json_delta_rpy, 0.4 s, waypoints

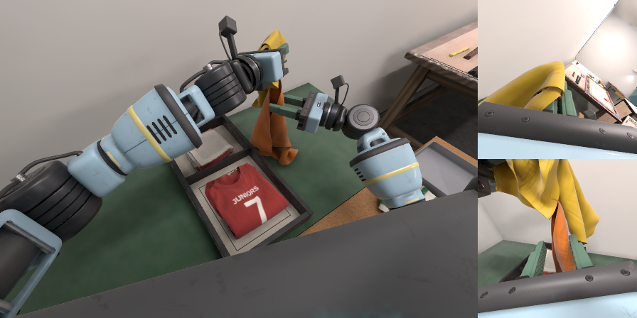R 569 -243 1025, 64 77 -4, 77 -64 -3, 40. L 582 -239 1162, 61 -79 -5, -73 -59 35, 4. Base. Head -15 52. Camera 131 -19 1398, 59 -16 -79, -26 -97 0

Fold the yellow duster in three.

{"right": {"position": {"x": -36.7, "y": -48.8, "z": -3.3}, "rotation": {"roll": 0.0, "pitch": 0.1, "yaw": 0.0}}, "left": {"position": {"x": -0.9, "y": -0.4, "z": 30.6}, "grip": 0.00}}
